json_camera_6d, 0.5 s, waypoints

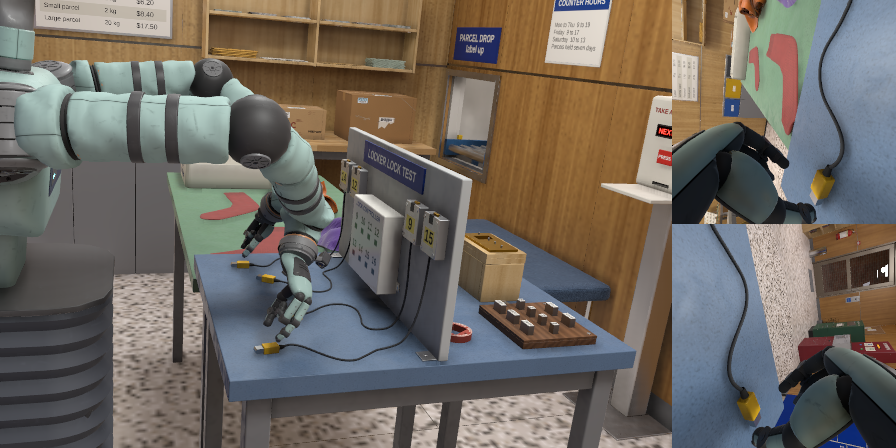R -96 163 1026, -55 84 0, 41 28 -87, 27, tips 13 12 104, 13 66 106, 5 36 62. L -193 52 1395, -59 80 11, 20 28 -94, 27, tips 13 -12 104, 13 -67 105, 5 -36 62. Base. Camera 1338, 8 -96 -27
{"right": {"position": [-0.096, 0.163, 1.026], "rotation": [0.728, 0.475, 0.495, 0.412, 0.275, -0.869], "gripper": 0.027, "thumb": [0.013, 0.012, 0.104], "index": [0.013, 0.066, 0.106], "middle": [0.005, 0.036, 0.062]}, "left": {"position": [-0.193, 0.052, 1.395], "rotation": [0.783, 0.533, 0.320, 0.195, 0.278, -0.940], "gripper": 0.027, "thumb": [0.013, -0.012, 0.104], "index": [0.013, -0.067, 0.105], "middle": [0.005, -0.036, 0.062]}, "base": [0.000, 0.000, 0.000]}

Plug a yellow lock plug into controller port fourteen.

{"right": {"position": [-0.096, 0.162, 1.025], "rotation": [0.728, 0.474, 0.495, 0.412, 0.275, -0.869], "gripper": 0.027, "thumb": [0.013, 0.011, 0.104], "index": [0.013, 0.067, 0.106], "middle": [0.006, 0.036, 0.063]}, "left": {"position": [-0.194, 0.064, 1.398], "rotation": [0.783, 0.533, 0.320, 0.195, 0.278, -0.940], "gripper": 0.020, "thumb": [0.013, -0.017, 0.104], "index": [0.013, -0.062, 0.105], "middle": [0.005, -0.036, 0.062]}, "base": [0.000, 0.000, 0.000]}
